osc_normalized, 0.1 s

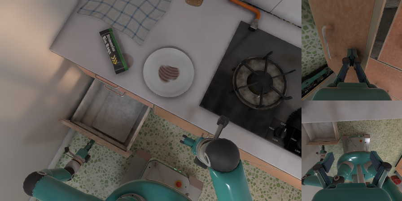R 433 64 913, 0 0 -100, 0 -100 0, 96. L 196 512 315, 79 0 -61, 61 0 79, 0. Camera 402 222 1614, 14 7 -99, 46 -89 0

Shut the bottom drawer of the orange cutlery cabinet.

[0.000, 0.000, 0.000, 0.000, 0.000, 0.000, -1.00, 0.112, 0.000, 0.000, 0.000, 0.000, 0.000, 0.99]
